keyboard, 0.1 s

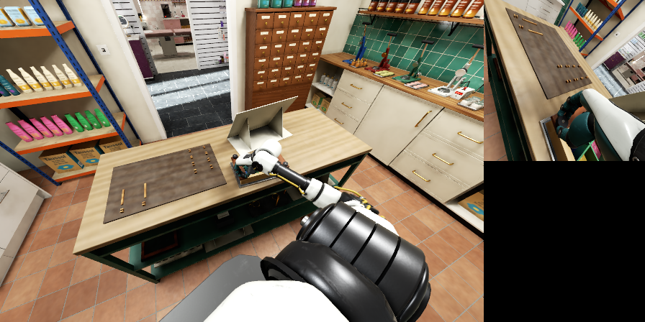R 6 605 492, -1 100 0, -84 -1 54, 16, tips 14 31 123, 24 61 125, 5 64 125, -10 43 56, -22 41 51. Base. Head -40 46. Camera 693, 0 72 69, 100 0 0

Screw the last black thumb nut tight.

> x14 thumb -9 -22 10 index 2 11 4 middle 0 13 6
